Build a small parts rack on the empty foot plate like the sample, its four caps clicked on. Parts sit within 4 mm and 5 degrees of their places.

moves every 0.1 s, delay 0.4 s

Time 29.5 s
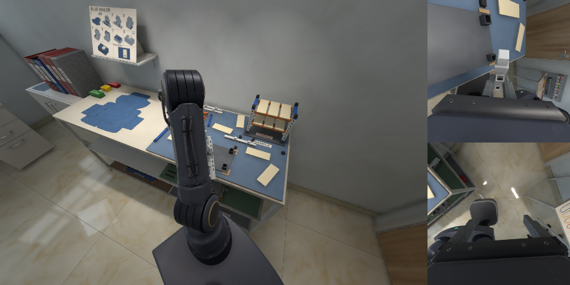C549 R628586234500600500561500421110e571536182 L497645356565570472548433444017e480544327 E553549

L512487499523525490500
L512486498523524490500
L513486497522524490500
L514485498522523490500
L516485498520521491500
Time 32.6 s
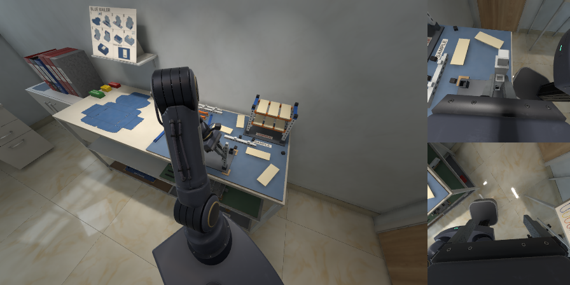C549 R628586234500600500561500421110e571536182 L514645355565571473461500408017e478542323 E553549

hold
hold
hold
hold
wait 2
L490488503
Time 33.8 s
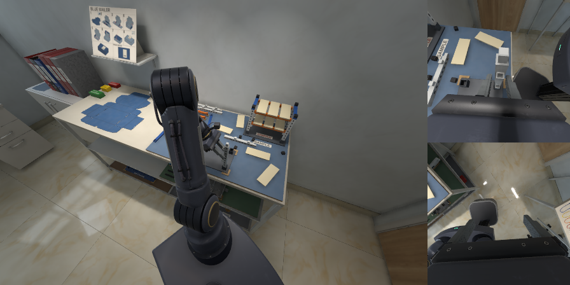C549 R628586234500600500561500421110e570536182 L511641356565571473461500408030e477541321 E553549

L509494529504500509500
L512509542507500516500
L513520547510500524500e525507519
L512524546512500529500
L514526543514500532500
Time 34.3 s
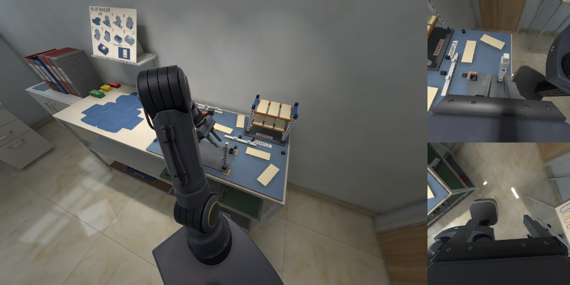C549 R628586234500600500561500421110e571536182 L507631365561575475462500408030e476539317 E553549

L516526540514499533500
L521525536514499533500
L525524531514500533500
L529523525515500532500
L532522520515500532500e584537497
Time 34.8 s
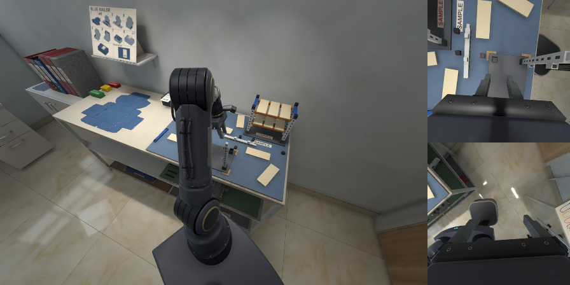C549 R628586234500600500561500421110e571536182 L514643388516598492462499408036e492544327 E553549

L536520515515501533500
L538519511514501533500
L539520509512500527500
L540523507509500521500
L532522505506500513500
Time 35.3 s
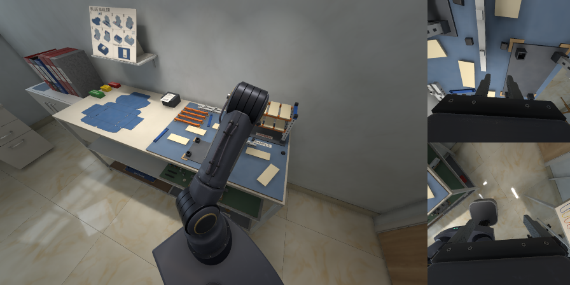C549 R628586234500600500561500421110e570536181 L530654400460590516462500407036e530560328 E553549

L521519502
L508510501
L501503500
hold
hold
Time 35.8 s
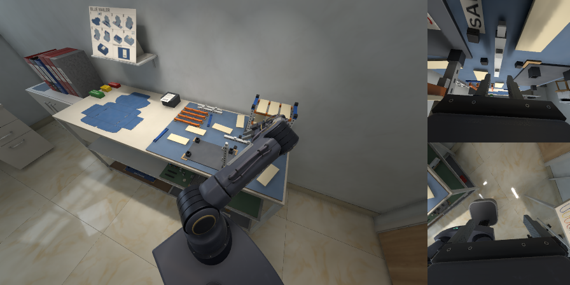C549 R628586233500600500561500421110e569536181 L547665404434570527462500407036e552587327 E553549

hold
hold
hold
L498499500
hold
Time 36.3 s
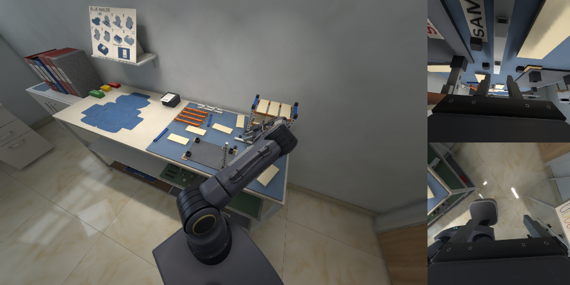C549 R628586233500600500561500421110e570536181 L548666404434570527462500407036e552588328 E553549

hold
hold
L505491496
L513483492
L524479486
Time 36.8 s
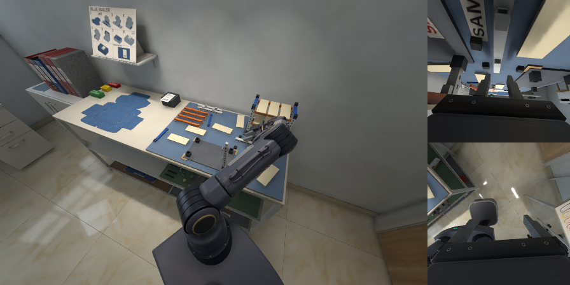C549 R628586233500600500561500421110e570536181 L548666404434570527462500407036e552588328 E553549

L532480481
L530487482
L523497487
L516510495
L513519502
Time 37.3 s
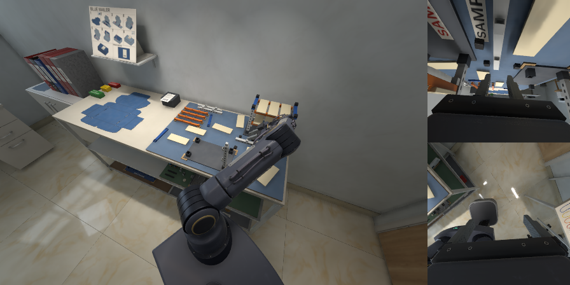C549 R628586233500600500561500421110e570536181 L557658399435571527462500407036e554586324 E553549

L510521504
L507516504
L504508502
hold
hold
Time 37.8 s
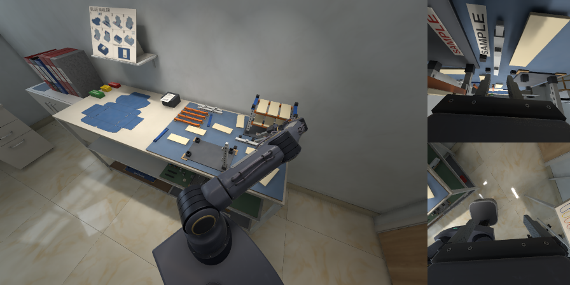C549 R628586233500600500561500421110e570536181 L566663397434570527462500407036e556596326 E553549

hold
L497505500
L494512501500501499500
L492518501
L493518501
L494516501
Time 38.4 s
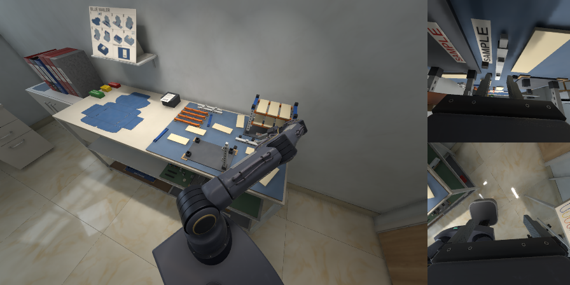C549 R628586233500600500561500421110e570536181 L567666398434570527462500407036e556599327 E553549

L495512501500500500464
L496508501
hold
hold
hold
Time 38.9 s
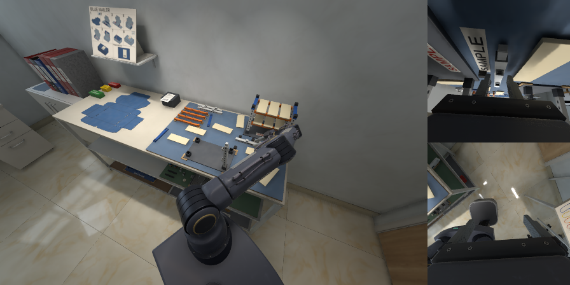C549 R628586233500600500561500421110e570536181 L565674399435571528461500408036e556601327 E553549

hold
hold
hold
hold
L499490499
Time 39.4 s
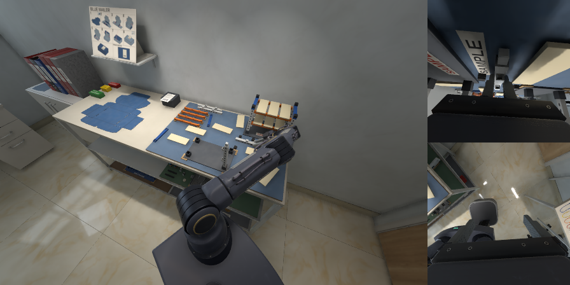C549 R628586233500600500561500421110e570536181 L564676399435571527461500408017e556602328 E553549

L498480500
L490476501501499500500e499482495
L478480502502497499500e499478494
L465481505508491497500e495471494
L455479507514485494500e492466494
L455481506518480492500
L459484505521477492500
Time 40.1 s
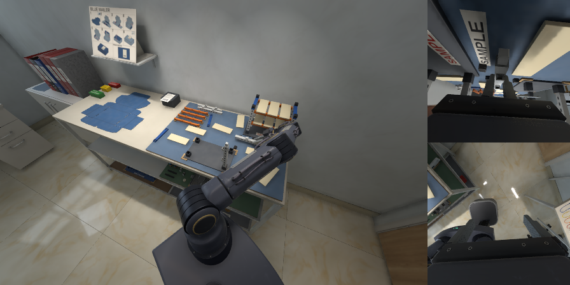C549 R628586233500600500561500421110e570536181 L561668399435571527463502407017e556595326 E553549

L465487504522476492500
L466487504522476491500
L467487504522476491500
L466487503522476491500
L466487501522476491500
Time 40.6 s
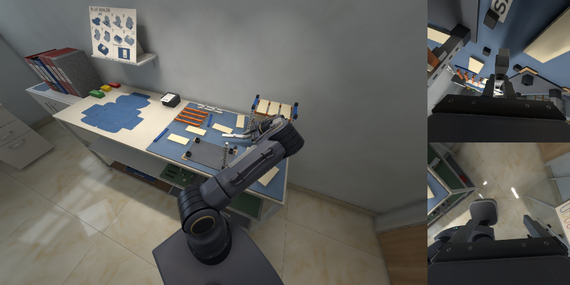C549 R628586234500600500561500421110e570536181 L540660402435571527499535406017e552581322 E553549

L466487499522476491500
L467487498522476491500e501495492
L467487497522476491500e502496492
L468487495522477491500e502496492
L467487494522476491500e502496492
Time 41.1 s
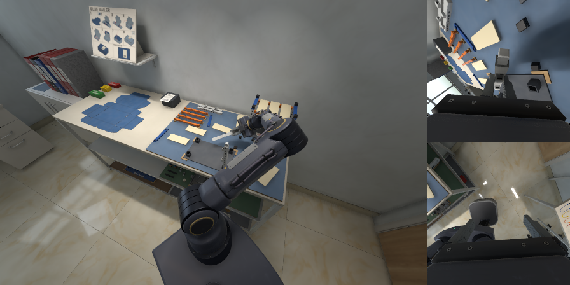C549 R628586234500600500561500421110e570536181 L523654404435571527542563435017e551575319 E553549

L467487492522476491500
L468487491521476491500
L469487489521476492500
L469487488522476491500
L468487486523476491500
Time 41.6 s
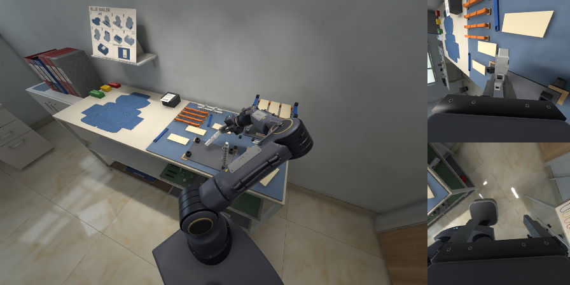C549 R628586234500600500561500421110e570536181 L506648401435571527571569488017e552572315 E553549

L470487484522476491500
L471487483522476491500
L471488483522476491500
L470488482521476491500
L469488480521476491500
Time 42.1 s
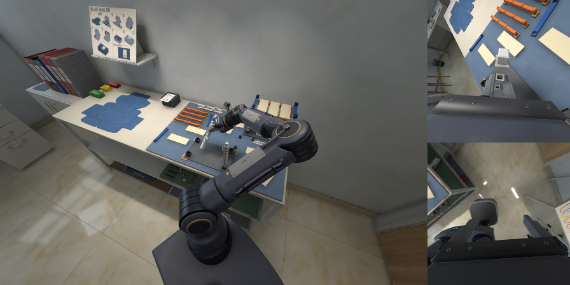C549 R628586234500600500561500421110e570536181 L491641395435571527574551544017e552570311 E553549

L465486477521477492500
L460485473520478492500e498495495
L461487474513485495500
L466492477507492497500
L478502486503497499500
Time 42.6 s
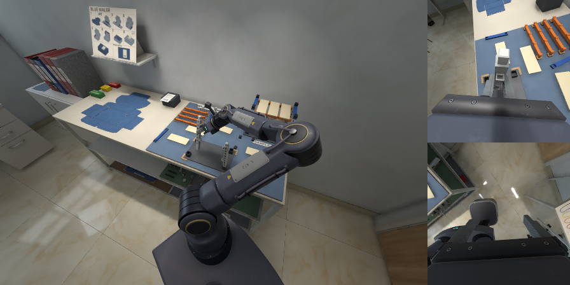C549 R628586234500600500561500421110e570536181 L475635385435571527551515585017e553569307 E553549

L490510494
L498509499
hold
L499500499
hold
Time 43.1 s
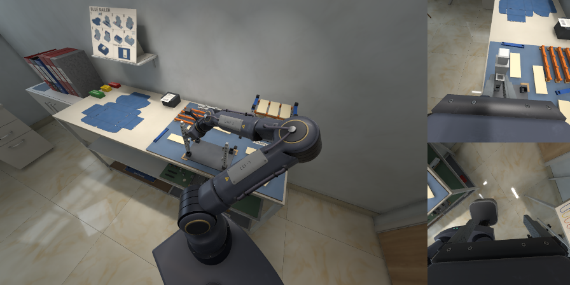C549 R628586234500600500561500421110e570536182 L462633376435571527538500592017e550564307 E553549

hold
hold
L499503500
L499507501501500500500
L498508500
L499507500
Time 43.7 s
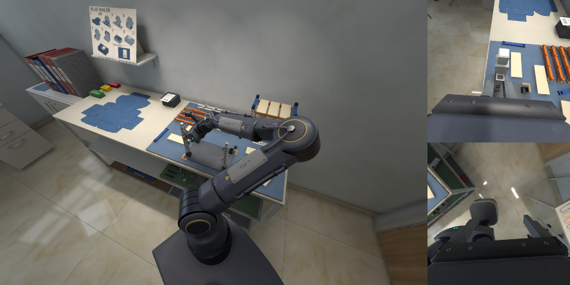C549 R628586234500600500561500421110e570536182 L462635376435571527538500592017e550565308 E553549

L499507500
L500509500
L499511499
L499511500
L499510499
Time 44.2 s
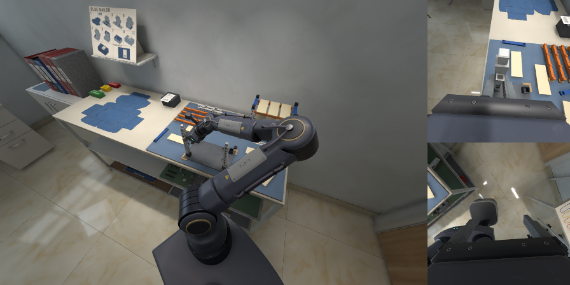C549 R628586234500600500561500421110e570536182 L461639377435571527538500592017e550566309 E553549

L499509499
L499507499
L499505500
L499503500
hold
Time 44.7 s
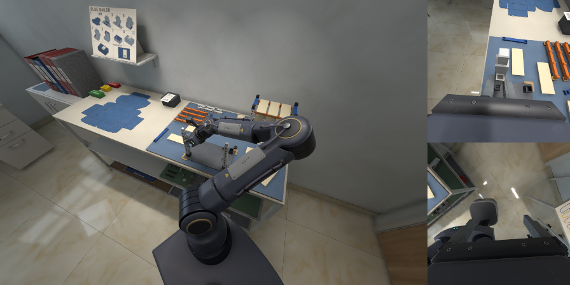C549 R628586234500600500561500421110e570536182 L461644377435571528538499592017e550568312 E553549

hold
L499502500500500499513
hold
hold
hold
hold
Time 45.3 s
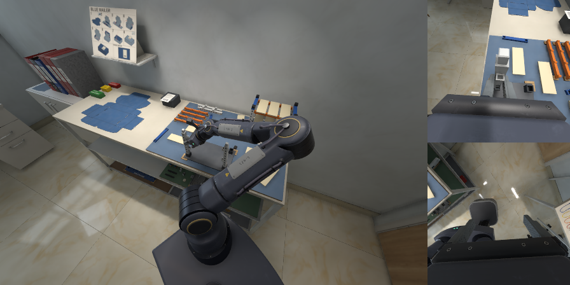C549 R628586234500600500561500421110e570536182 L461645377435570528538500592017e550569313 E553549

hold
hold
hold
L502485498
L506469496500500501500
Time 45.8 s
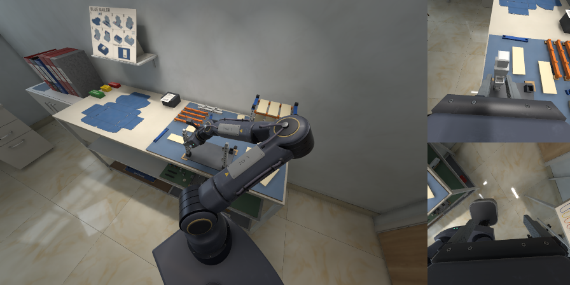C549 R628586234500600500561500421110e570536182 L461646377435571527538499592030e550568313 E553549

L509456495
L510452494
L511450495
L509452495
L505461497
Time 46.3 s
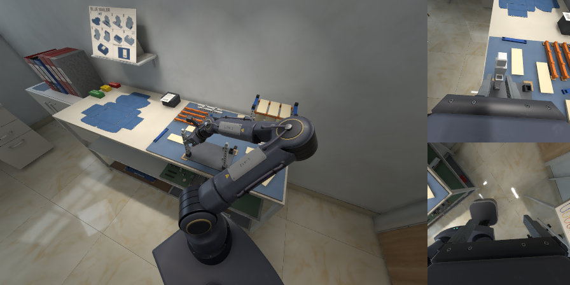C549 R628586234500600500561500421110e570536182 L463638376435570528539500592030e551566306 E553549

L501471499
L499485500
hold
hold
hold
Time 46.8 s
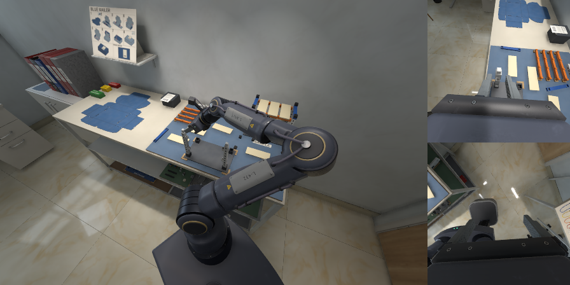C549 R628586234500600500561500421110e570536182 L468615374435570528539500592030e551562295 E553549

hold
hold
L499501499
hold
hold
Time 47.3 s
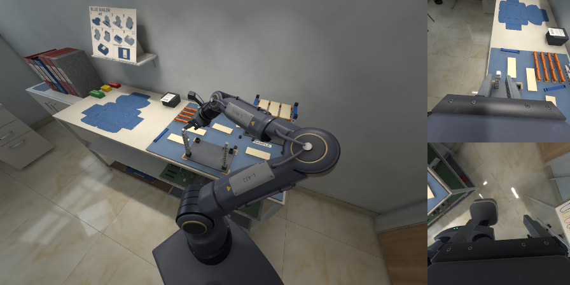C549 R628586234500600500561500421110e570536182 L468613374434570527538500592030e551561294 E553549

hold
hold
B498503497
B494509492
L498500500 B489518485
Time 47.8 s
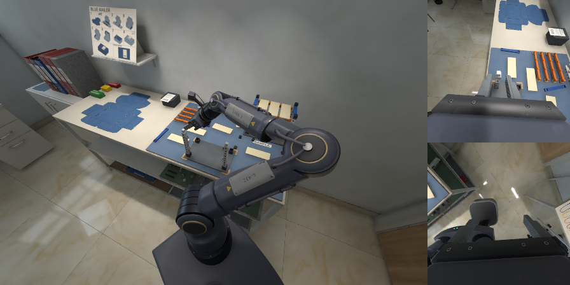C549 R628586234500600500561500421110e570536182 L468613374434570527538500592030e551561294 E553549

B484527479
B479535472
B474541467
B471548461
B468553457
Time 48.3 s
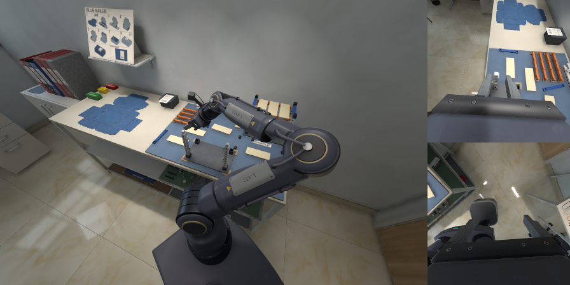C549 R628586234499600500561500421110e569536182 L467613374434570528538500592030e550561295 E553549

B466557454
B464560452
B464562450
B464562449
B464563449
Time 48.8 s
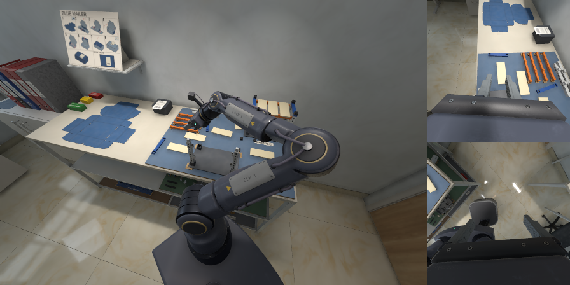C549 R628586234500600500561500421110e574536182 L468613374434570527538500592030e553561294 E553549

B464561451
B465558453
B468554456
B471550460
B474544464
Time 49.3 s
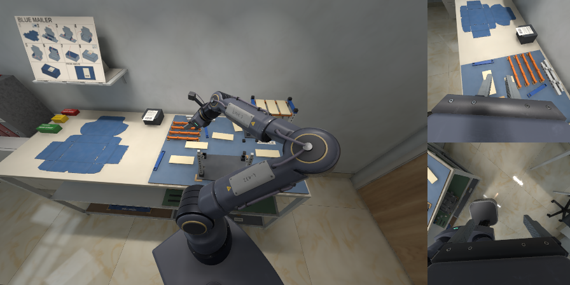C549 R628586234500600500561500421110e575536182 L468613374434570527538500592030e553562294 E553549

B477536470
B482529476
B487521483
B492513489
hold
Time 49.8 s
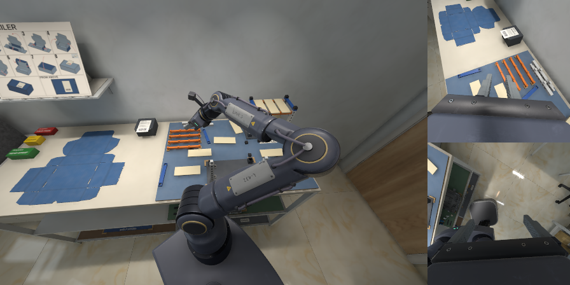C549 R628585234500600500561500421110e571536181 L468613374434570527538500592030e552562294 E553549

hold
hold
hold
hold
hold
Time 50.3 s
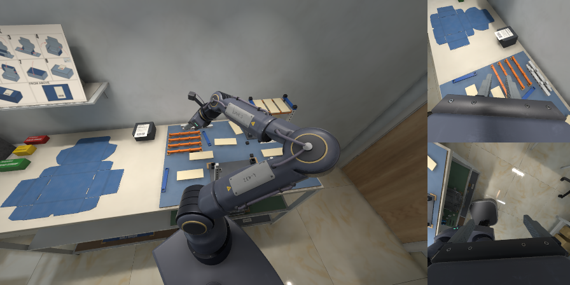C549 R628586234500600500561500421110e571536182 L468613374434570527538500592030e551562294 E553549

hold
L497504510500500499500
L494510522501500497493
L493521533503499489500
L494529538504498480500
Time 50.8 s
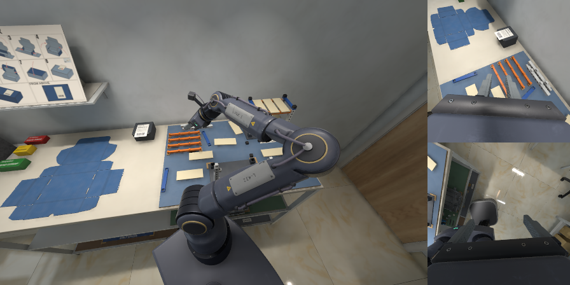C549 R628586234500600500561500421110e570536182 L468613374434570527538500592030e551561294 E553549

L495533539505496472500
L497532537505495468500
L498531535504494465500
L499528533503494467500
L499526532502494468500
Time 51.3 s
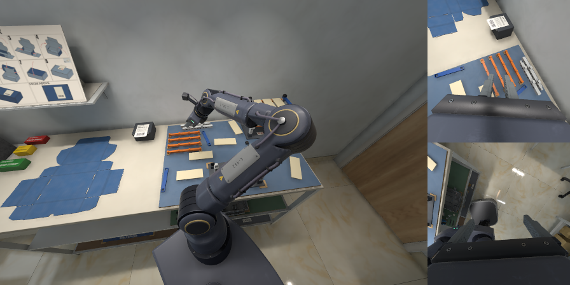C549 R628586234500600500561500421110e570536181 L465624389452583529534487593023e536554311 E553549

L500524530500494469500e447510539
L500522529498494470500e456521542
L500522529497494470500e462531544
L500524530495494469500
L499526531494494467500
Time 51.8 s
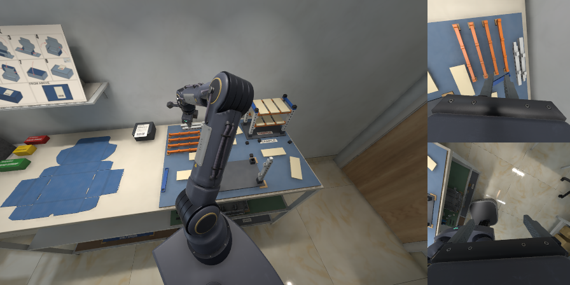C549 R628586234500600500561500421110e570536181 L465638405496595530512471595023e509547327 E553549

L499525531492495468500
L498524529491495470500
L497524528492496475500
L496523525494498482500
L497520520497499489500
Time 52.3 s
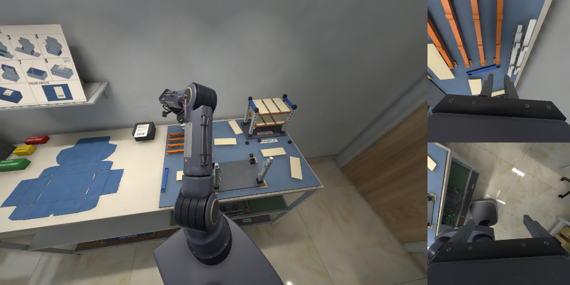C549 R628585234500600500561500421110e571536181 L465651423547585523486482597023e483571353 E553549

L498518516498499495500
L498515511
L499512507500500499500
L499506503
hold
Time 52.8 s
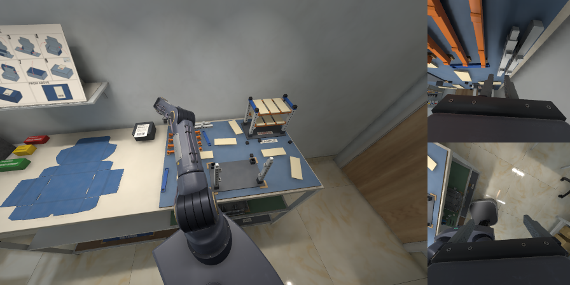C549 R628585234500600500561500421110e571536181 L463662435568571517479496598023e465599362 E553549

hold
hold
hold
hold
L500498497
L501498497
